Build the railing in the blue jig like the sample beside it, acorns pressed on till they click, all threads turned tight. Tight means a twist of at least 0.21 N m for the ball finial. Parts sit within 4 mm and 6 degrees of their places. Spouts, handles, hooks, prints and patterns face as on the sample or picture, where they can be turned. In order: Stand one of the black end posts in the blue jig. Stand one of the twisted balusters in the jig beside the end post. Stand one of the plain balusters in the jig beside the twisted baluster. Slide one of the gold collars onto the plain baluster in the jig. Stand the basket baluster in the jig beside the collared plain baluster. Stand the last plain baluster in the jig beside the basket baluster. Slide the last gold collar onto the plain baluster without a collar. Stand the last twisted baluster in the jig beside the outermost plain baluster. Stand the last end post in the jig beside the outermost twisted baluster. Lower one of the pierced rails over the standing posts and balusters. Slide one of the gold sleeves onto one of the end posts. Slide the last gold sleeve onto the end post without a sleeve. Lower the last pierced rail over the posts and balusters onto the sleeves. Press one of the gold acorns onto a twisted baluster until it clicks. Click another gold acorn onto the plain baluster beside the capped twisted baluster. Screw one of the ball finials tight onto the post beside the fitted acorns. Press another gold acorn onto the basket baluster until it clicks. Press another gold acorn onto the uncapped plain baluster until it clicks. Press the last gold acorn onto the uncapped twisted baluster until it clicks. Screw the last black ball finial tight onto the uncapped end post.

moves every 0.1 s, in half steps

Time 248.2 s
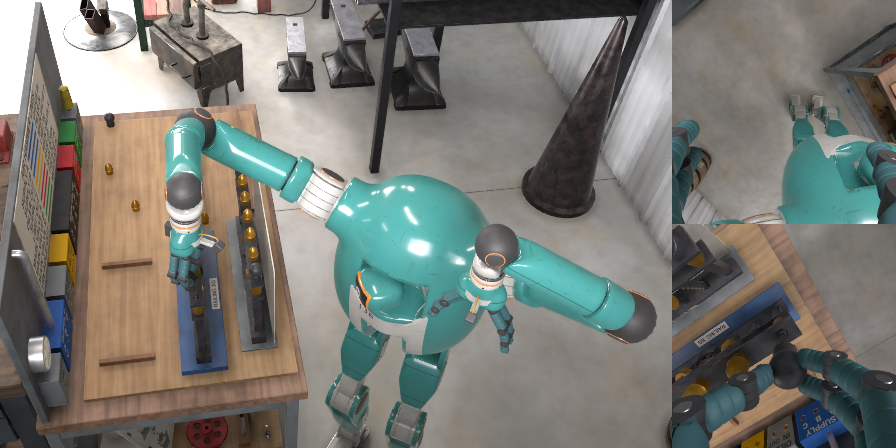C547 R446817507497600495466494406016t500485642i512518645m488517645e442780581 L585793460500600500411500546126t500575645i512426647m488426647e650769451

R516516494
R509512496
R504510499
R500512500
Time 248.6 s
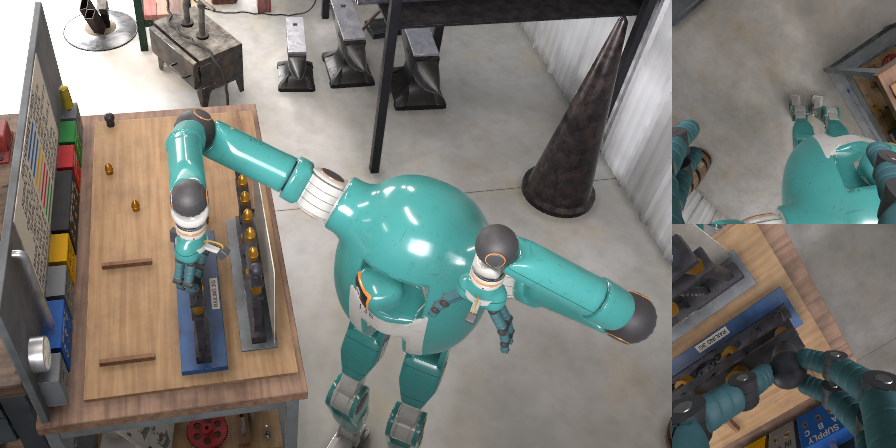C547 R448820506497600496466495406016t500485642i512518645m488517645e442780580 L585793460500600500411500546126t500575645i512426647m488426647e650769451

R500512500t500533480i500467481m500465480
R500512500
R500512500
R500510500
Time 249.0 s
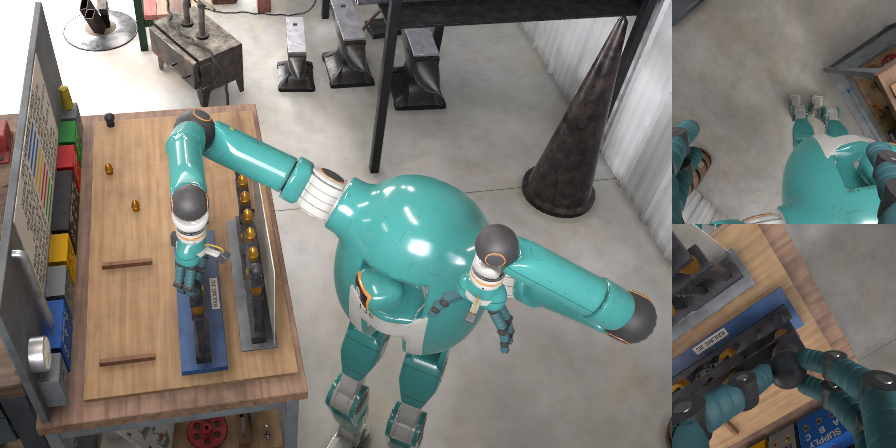C547 R448823506497600496466495406016t500485642i512517645m488517645e442781581 L585793460500600500411500546126t500575645i512426647m488426647e650769451

R500506500
hold
hold
R500508500500534500500e503494503
